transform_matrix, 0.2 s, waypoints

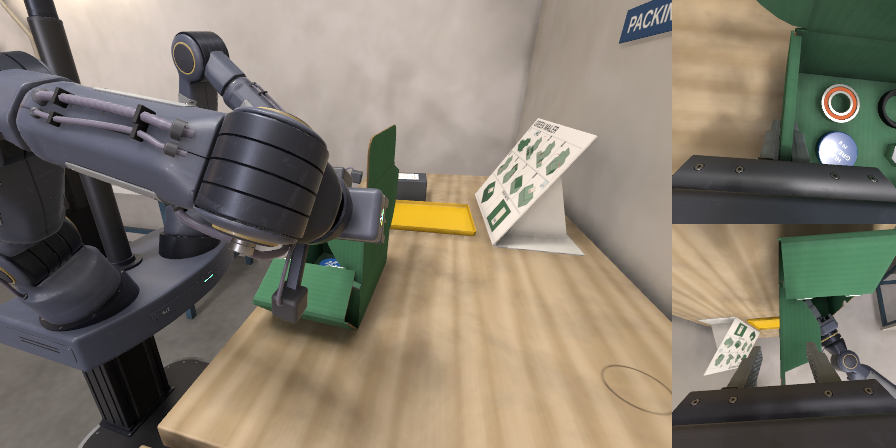R 614 -133 196, 1 86 -50, -100 0 -2, 56. L 533 133 25, 44 0 -90, 0 -100 0, 9. Base. Camera 719 -500 359, -30 87 -38, 95 32 -2
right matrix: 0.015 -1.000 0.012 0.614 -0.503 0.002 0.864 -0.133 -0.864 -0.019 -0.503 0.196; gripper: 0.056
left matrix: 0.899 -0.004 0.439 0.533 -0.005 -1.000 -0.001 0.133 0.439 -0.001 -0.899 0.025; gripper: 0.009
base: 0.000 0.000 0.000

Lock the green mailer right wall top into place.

right matrix: 0.138 -0.990 0.035 0.607 -0.526 -0.043 0.849 -0.153 -0.839 -0.135 -0.527 0.197
left matrix: 0.891 0.006 0.454 0.533 0.004 -1.000 0.004 0.132 0.454 -0.001 -0.891 0.020; gripper: 0.000
